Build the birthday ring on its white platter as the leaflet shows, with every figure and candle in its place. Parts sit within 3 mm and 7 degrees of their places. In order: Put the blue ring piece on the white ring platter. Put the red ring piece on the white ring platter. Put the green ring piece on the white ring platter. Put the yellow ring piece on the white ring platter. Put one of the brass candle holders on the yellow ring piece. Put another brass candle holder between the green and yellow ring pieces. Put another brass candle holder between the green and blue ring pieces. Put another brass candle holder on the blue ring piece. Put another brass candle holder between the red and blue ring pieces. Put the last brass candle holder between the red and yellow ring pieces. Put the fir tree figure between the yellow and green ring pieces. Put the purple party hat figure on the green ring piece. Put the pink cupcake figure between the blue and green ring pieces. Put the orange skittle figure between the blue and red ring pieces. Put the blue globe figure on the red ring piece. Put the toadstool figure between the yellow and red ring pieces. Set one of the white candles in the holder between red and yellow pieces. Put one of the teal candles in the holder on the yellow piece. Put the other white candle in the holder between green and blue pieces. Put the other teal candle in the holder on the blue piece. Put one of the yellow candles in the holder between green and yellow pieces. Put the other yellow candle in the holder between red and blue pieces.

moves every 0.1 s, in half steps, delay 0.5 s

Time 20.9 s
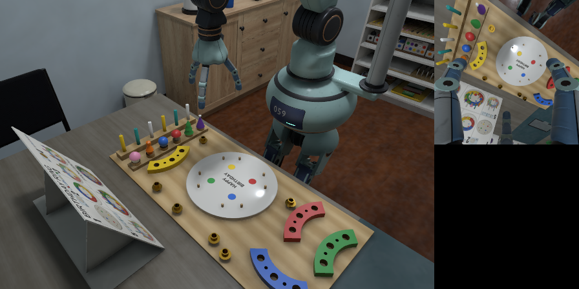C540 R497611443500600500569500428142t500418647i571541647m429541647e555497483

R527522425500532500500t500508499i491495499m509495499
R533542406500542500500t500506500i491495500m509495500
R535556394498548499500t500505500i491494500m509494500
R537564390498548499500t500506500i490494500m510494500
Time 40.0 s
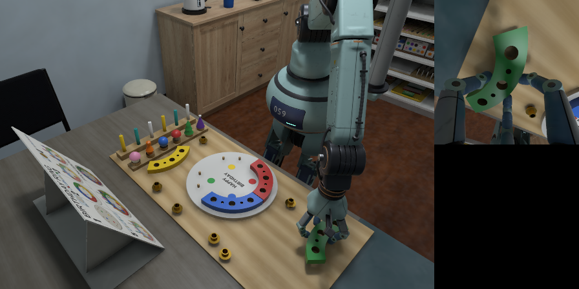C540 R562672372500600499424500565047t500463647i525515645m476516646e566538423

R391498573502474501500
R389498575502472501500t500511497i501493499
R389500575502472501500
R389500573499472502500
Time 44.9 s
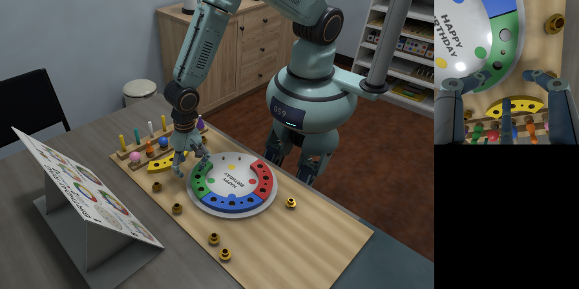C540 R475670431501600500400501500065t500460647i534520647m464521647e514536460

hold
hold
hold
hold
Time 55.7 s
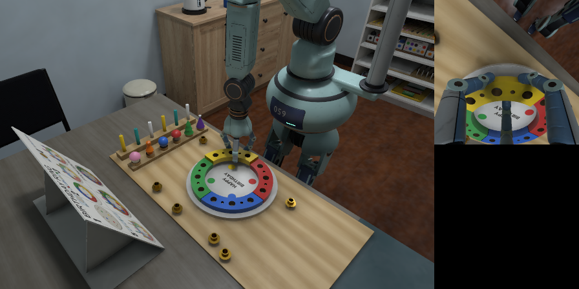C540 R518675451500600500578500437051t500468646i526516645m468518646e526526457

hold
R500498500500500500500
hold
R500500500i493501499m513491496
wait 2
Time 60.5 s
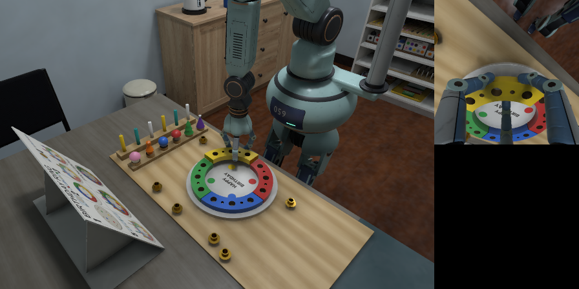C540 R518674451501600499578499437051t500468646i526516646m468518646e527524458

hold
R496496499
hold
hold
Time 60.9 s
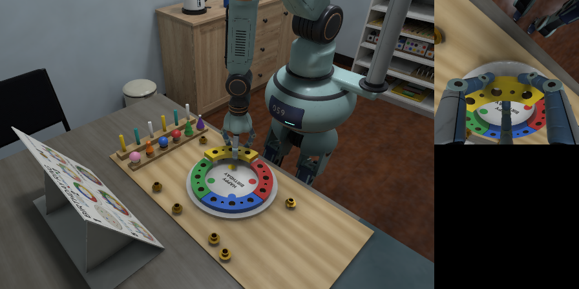C540 R519673451502600501578499437051t500468646i526516646m468518646e526522457

hold
hold
R500498500
hold
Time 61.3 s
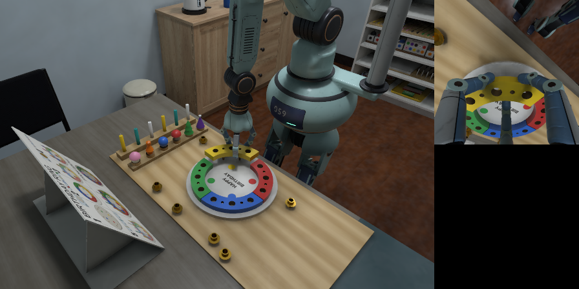C540 R518671451501600500578499437051t500468646i526516646m468518646e528522459

R502500501
hold
hold
hold
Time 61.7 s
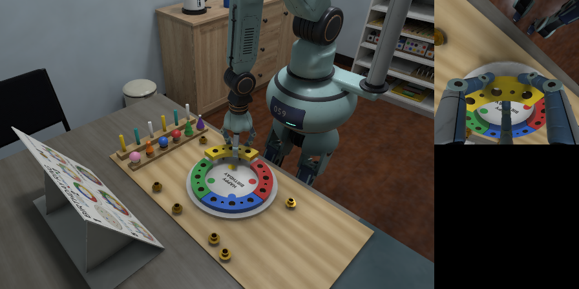C540 R518671451501600500578499437051t500468646i526516646m468518646e528522459

R498498499
R498496499e510498508
Re519500513
Re527506520
Re534506524
R500496500e537508527
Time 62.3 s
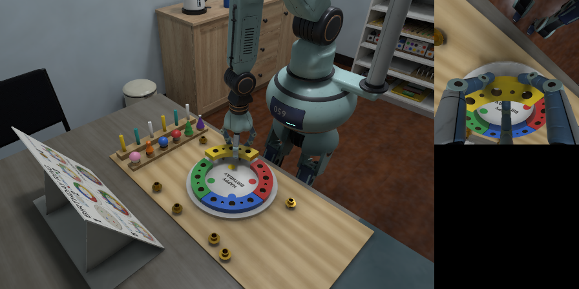C540 R519671451501600500578499437051t500468646i526516646m468518646e528522459

Rm514492496e539508530
Re537512529
R500500500e535514527
R500500500e532514525
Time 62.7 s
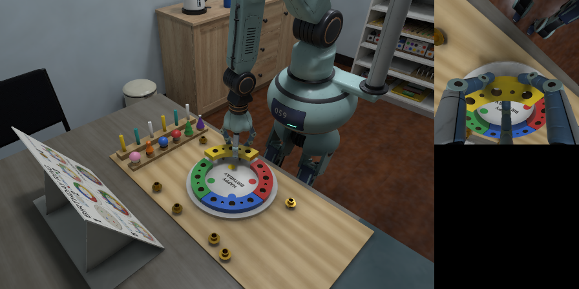C540 R519671451501600500578499437051t500468646i526516646m468518646e533523463

Re527514521
Re522512516
R500502500e515510511
Re509506505
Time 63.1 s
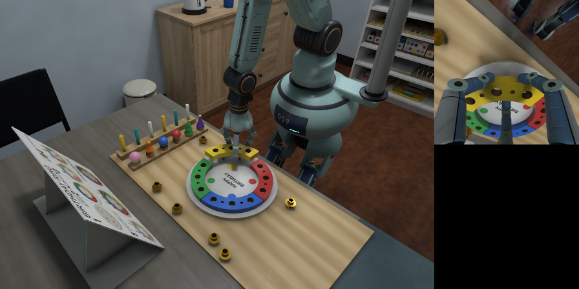C540 R519670451501600500578499437051t500468646i526516646m468518646e541525469

hold
hold
hold
R500504500
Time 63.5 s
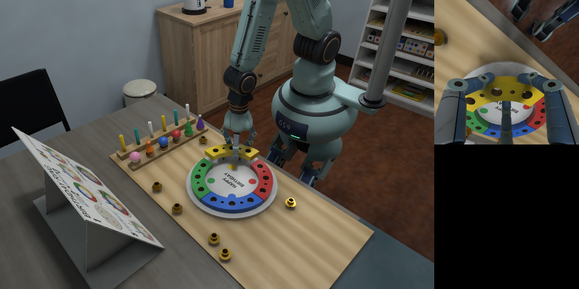C540 R519670451501600500578499437051t500468646i526516646m468518646e545527472

R500508500
R500510500
R500510500
R502510501
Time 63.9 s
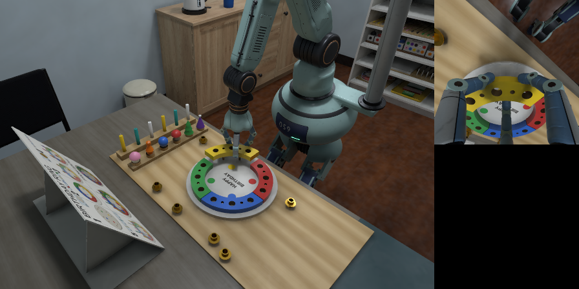C540 R519671451501600500578499437051t500468646i526516646m468518646e546528473

R501510503
R499510502
R500510500
R500510500
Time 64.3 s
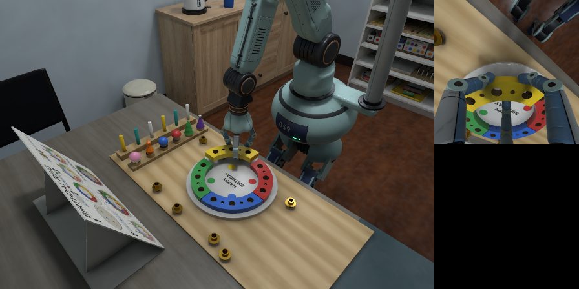C540 R519672451501600500578499437051t500468646i526516646m468518646e545529472

R500510500
R500510500
R500510500
R500510500
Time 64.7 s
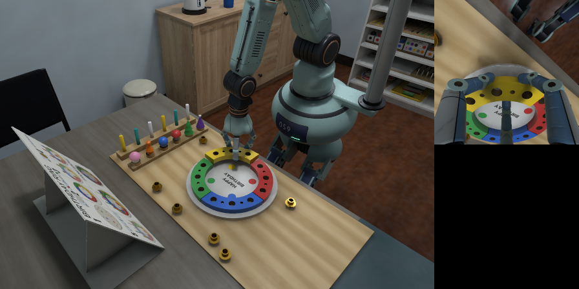C540 R519674451501600500578499437051t500468646i526516646m468518646e543531471

R500508500
R500506500
hold
hold
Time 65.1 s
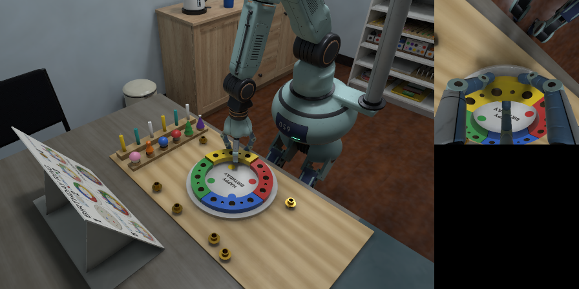C540 R519677451501600500578499437051t500468646i526516646m468518646e542532470

hold
hold
hold
R498502499
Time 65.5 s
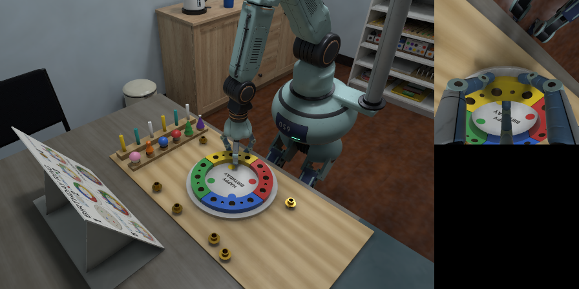C540 R519678451501600500578499437051t500468646i526516646m468518646e541533469

hold
R500500500
R500500500
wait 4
Ri494500499
Rt500502499i497500499m506496498
Rt500499500i500501500m499500500
Rt500498500i502501500m498501500
Rt500496500i504503500m497502500
Rt500493500i508505500m496503500
Rt500493500i507504500
Rt500496500m500500501
Rm502499500
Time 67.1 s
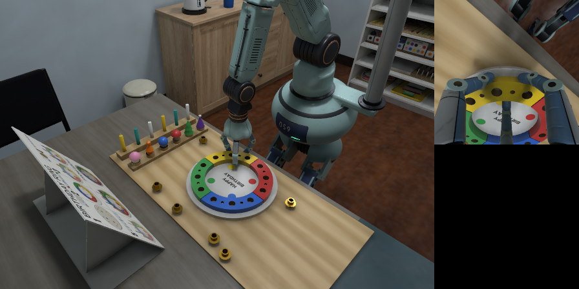C540 R519678451501600500578499437053t500467646i527516646m466519646e541533469

R500492500i501500501
R500478500
R494458506500502500500t500511501i490494501m510494500
R483438513500504500500t500511500i490494500m510494500
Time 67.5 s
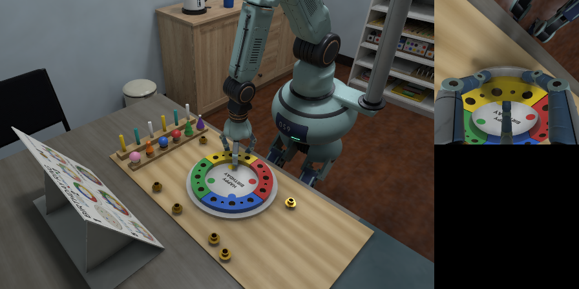C540 R519678451501600500578499437066t500459646i534521646m463521647e541533469

R460448533502512501500t500512500i489493500m510494500
R428474558502524501500t500508500i493495500m507496500
R409500571500530500500t500504499i495497498m505497498
R405516576501532503500t500505500i495497500m505497500
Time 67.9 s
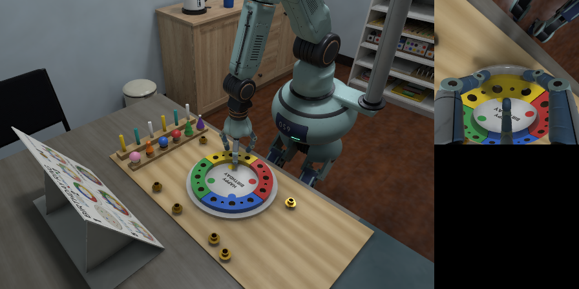C540 R518673451501600500577499437062t500461647i534520647m466519647e544530472

R416524569501528503500t500502499i497499499m502499499
R433528556501522503500t500504499i494497498m505497499
R454528537501516503500t500501500i498499500m501499500
R477528520502508501500t500504499i495497498m505497498
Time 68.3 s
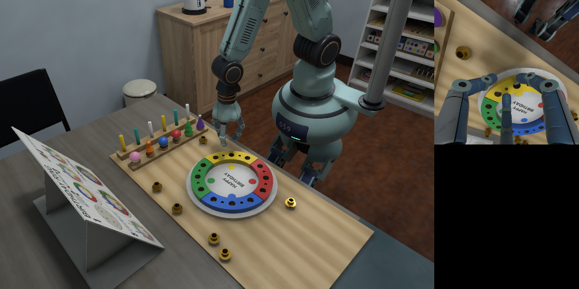C540 R504667462501600500567499426036t500474647i523513647m477513646e542528480

R491520508t500500501i500500501m500500501
Rt500503499i496497498m505498498
Rt500500501i500500501m500500501
Rt500499500i503501501m498501501
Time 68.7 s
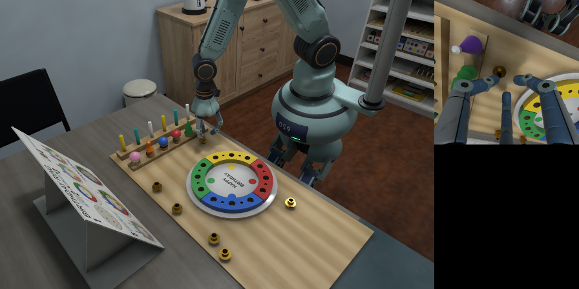C540 R489672475500600500553500415027t500478646i518510645m481511645e532534483

Rt500498501i504502502
hold
R500502500
R502508501499502502500
R503516503i499500500
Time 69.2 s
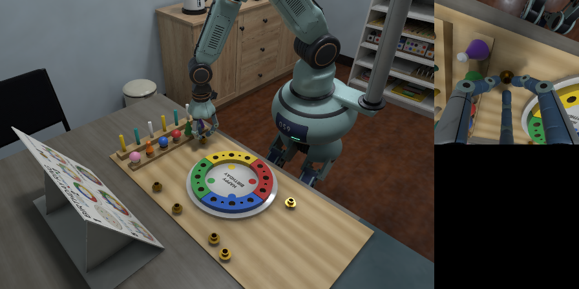C540 R488675476500600501552500415022t500480646i515509645m484509645e529535483

R501516503t500504499i495497498m504498499
R500512500t500505500i495498500m503498500
R500506500i496498500m503498500
R500502500t500504501i497499501m503498501
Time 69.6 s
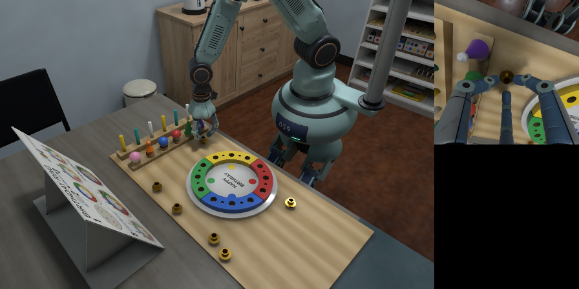C540 R488675476500600501552501415028t500478646i519511647m481511646e529536483

Rt500504500i497498500m503498500
Rt500501500i500499500m502499500
Rt500503498i496497498m503498498
Rt500506497i492495496m507496496
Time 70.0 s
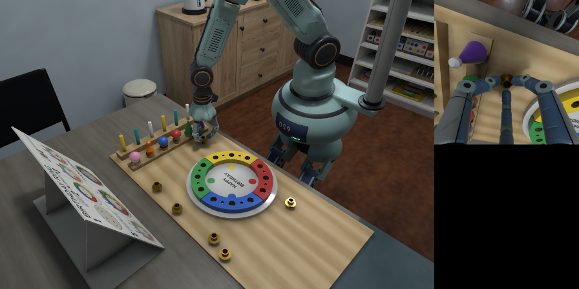C540 R489678476499600500551501414021t500482646i515509646m484509646e527537483

hold
R500496500i492496496
R503482497
R512468489
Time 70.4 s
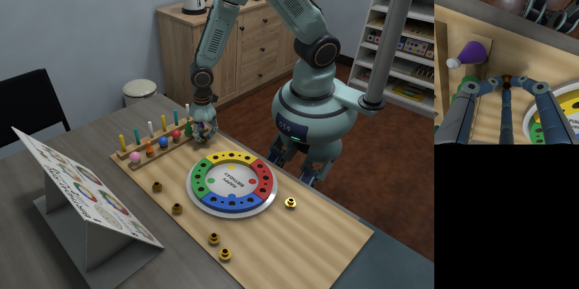C540 R489678476499600500551501414017t500484647i514508647m485508647e527537483

R532458468
R552454444
R575460420
R585472410
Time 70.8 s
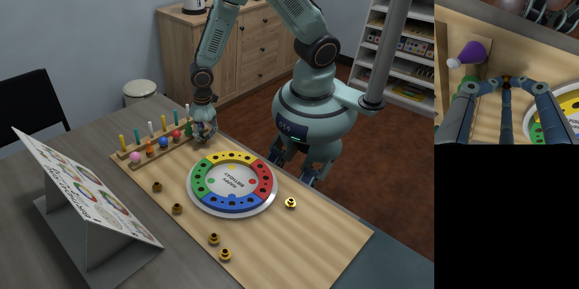C540 R489677476499600500551501414014t500485646i513507646m486508646e529536483

R578486416t500507497i491495495m508496496
R562500434499500497500t500508497i490494495m509495496
R539514460i490494494
R519520481
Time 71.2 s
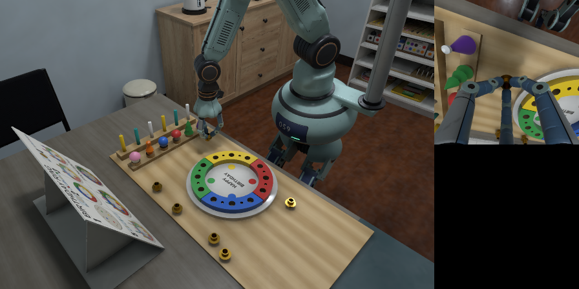C540 R497668467499600501551501414014t500485646i512507646m486508646e540529480

R504514493t500505497i493496496m506496497
R501504498
hold
Rt500505498
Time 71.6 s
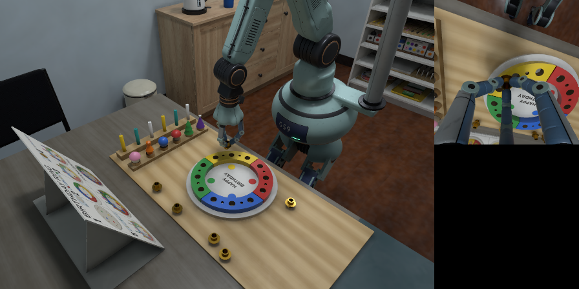C540 R512666451499600501551501414014t500485646i512507646m487508646e547527475

R500502500
R500506500
R500510500
R500510500
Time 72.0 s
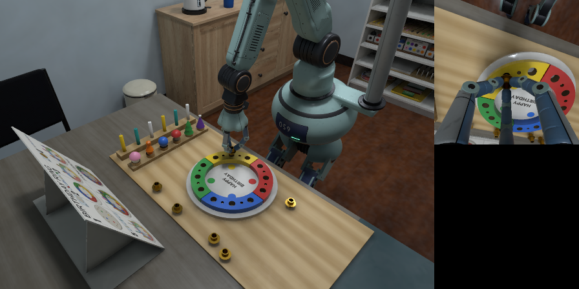C540 R514669449500600500551501414014t500485646i512508646m486508646e546528473

R500510500
R500510500
R500512500
R500512500
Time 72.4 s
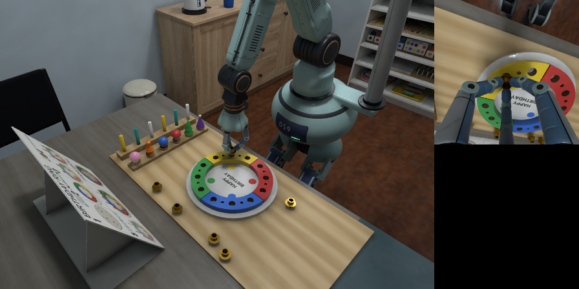C540 R514669449500600500551500414014t500485646i512507646m486507646e545529473

R500510500
hold
hold
hold
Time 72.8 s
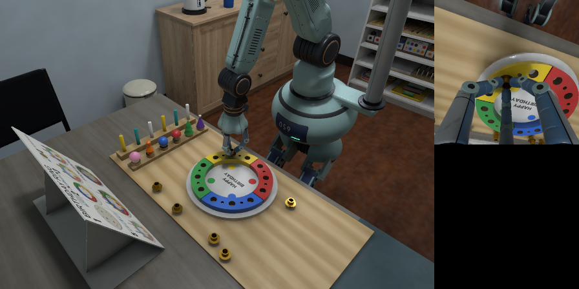C540 R514671449500600500551500414014t500485646i512507646m486507646e544530472

Rt500504498i495497498m504498498
Rt500501500i499499500m501499500
Rt500499500i501501500m499501500
Rt500496500i503502500m497502500
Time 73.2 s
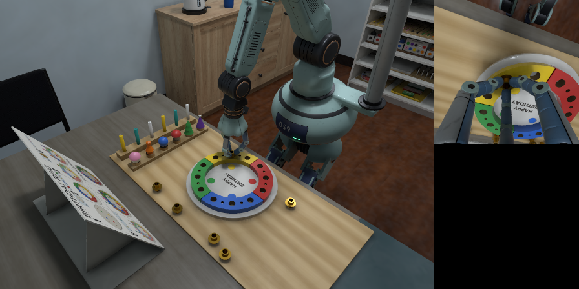C540 R514673449500600500551500414015t500484646i513508646m486508646e543531471

Rt500495500i504502500m496502500
Ri503502500
Ri503502500
Rt500499500m499501500
R498498499t500499500i502501500
R495484496m499501500
R482472490
R455470477
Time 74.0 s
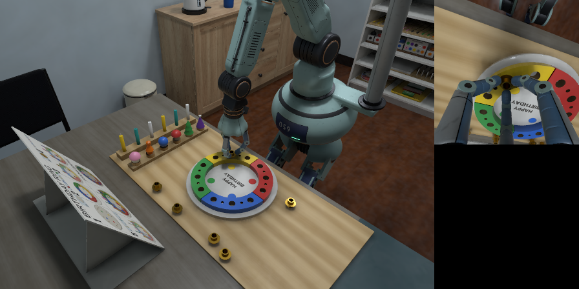C540 R514673449500600500551500414025t500479647i517510646m482510646e543531471

R425476460
R400488446
R386498437
R378506434
